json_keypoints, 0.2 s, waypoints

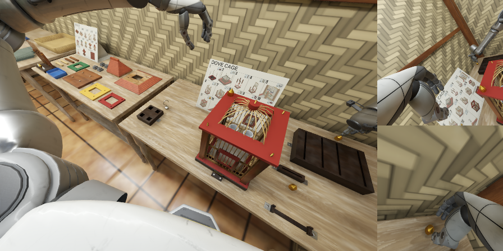R 750 -635 65, 0 0 -100, 58 -82 0, 39, tips 14 23 134, 26 79 135, 7 78 135, -11 43 71. L 634 148 431, 22 -26 -94, -60 72 -34, 42, tips 14 -22 134, 25 -80 135, 7 -80 135, -11 -80 131. Base. Camera 129 23 583, 61 20 -77, 31 -95 0
{"right": {"points": [750.6, -634.9, 185.0, 733.2, -610.3, 65.1, 767.4, -658.8, 64.8], "thumb": [14.1, 23.1, 133.9], "index": [25.8, 78.8, 135.5], "middle": [6.6, 78.4, 135.4], "ring": [-10.7, 43.3, 71.3]}, "left": {"points": [608.0, 179.1, 544.0, 615.7, 170.3, 420.7, 653.0, 125.7, 441.7], "thumb": [13.9, -21.8, 133.8], "index": [25.3, -80.2, 135.3], "middle": [6.5, -79.7, 135.4], "ring": [-11.0, -80.2, 131.3]}, "base": [0.0, 0.0, 0.000]}

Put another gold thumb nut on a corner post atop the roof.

{"right": {"points": [750.8, -633.8, 180.7, 733.4, -609.2, 60.8, 767.6, -657.8, 60.6], "thumb": [13.5, 23.0, 133.9], "ring": [-10.7, 43.4, 70.5]}, "left": {"points": [608.0, 179.1, 544.0, 615.7, 170.1, 420.6, 653.1, 125.5, 441.8], "thumb": [13.4, -21.8, 133.8], "ring": [-11.1, -80.8, 131.3]}}
